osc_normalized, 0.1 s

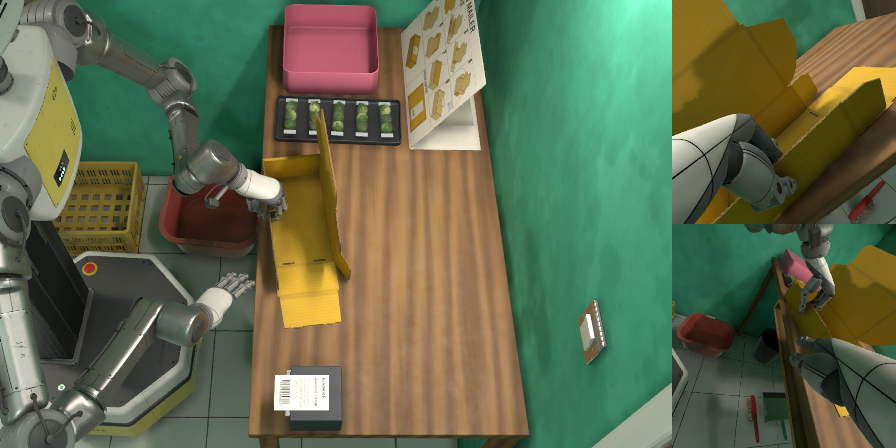R 425 -205 837, 0 2 -100, 42 91 1, 40, tips 30 105 101, 29 155 105, 5 166 110, -19 156 105. L 526 66 848, 9 0 -100, -100 1 -9, 0, tips 17 -42 133, 21 -56 134, 7 -54 134, -11 -52 130. Base. Camera 668 -899 2418, 1 52 -85, 100 4 4

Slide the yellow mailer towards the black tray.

[0.000, 0.000, 0.000, 0.000, 0.000, 0.000, 0.24, 0.000, 0.000, 0.000, 0.000, 0.000, 0.000, 0.000, 0.000, 0.000, 0.000, 0.000, 0.000, 0.000, -0.002, -0.008, 0.000, 0.000, 0.000, 0.99, -0.006, -0.003, 0.003, 0.000, 0.000, 0.000, 0.000, 0.000, 0.000, 0.000, 0.000, 0.000, 0.000, 0.000, 0.000]
